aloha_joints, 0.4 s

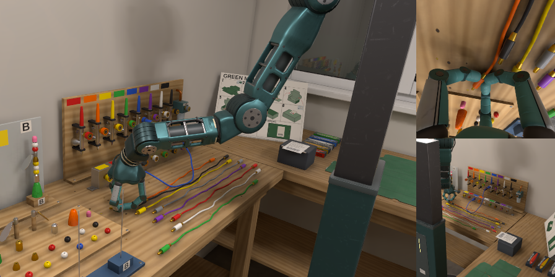R joints -44 17 65 -38 -64 -102, 431 265 853, 3 8 -100, -94 35 0, 5, tips 0 -19 136, 5 3 136, -7 4 137. Torso joints 836. Base. Camera -167 1000 1403, 42 -85 -32, -88 -47 10
[-0.773, 0.301, 1.132, -0.660, -1.119, -1.785, 0.04, 0.000, -0.019, 0.136, 0.005, 0.003, 0.136, -0.007, 0.004, 0.137, 0.836, 0.000, 0.000, 0.000]

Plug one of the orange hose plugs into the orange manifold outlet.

[-0.751, 0.265, 1.337, -0.629, -1.310, -1.806, 0.00, 0.000, -0.008, 0.131, -0.006, -0.004, 0.126, 0.007, -0.004, 0.126, 0.836, 0.000, 0.000, 0.000]
